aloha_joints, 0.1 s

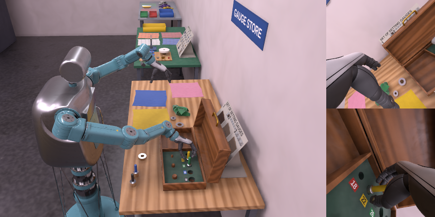R joints 69 -7 -85 39 12 -67 56, 648 -69 57, 15 -46 -88, 99 5 15, 35, tips 15 22 125, 24 72 125, 6 72 125. L joints 90 54 -55 108 68 -97 45, 507 276 383, 0 0 -100, -100 0 0, 96, tips 15 12 123, 21 -106 124, 4 -106 125. Torso joints 378. Base. Camera 416 -1245 1143, 6 84 -53, 100 -7 0
[1.574, 0.936, -0.952, 1.880, 1.188, -1.695, 0.791, 1.00, 0.015, 0.012, 0.123, 0.021, -0.106, 0.124, 0.004, -0.106, 0.125, 1.196, -0.115, -1.477, 0.682, 0.213, -1.175, 0.975, 0.36, 0.015, 0.022, 0.125, 0.024, 0.072, 0.125, 0.006, 0.072, 0.125, 0.378, 0.000, 0.000, 0.000]

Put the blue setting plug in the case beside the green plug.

[1.574, 0.937, -0.952, 1.880, 1.188, -1.695, 0.791, 1.00, 0.015, 0.012, 0.123, 0.021, -0.106, 0.124, 0.004, -0.106, 0.125, 1.197, -0.113, -1.477, 0.687, 0.214, -1.178, 0.975, 0.38, 0.015, 0.022, 0.125, 0.024, 0.073, 0.125, 0.006, 0.072, 0.125, 0.378, 0.000, 0.000, 0.000]
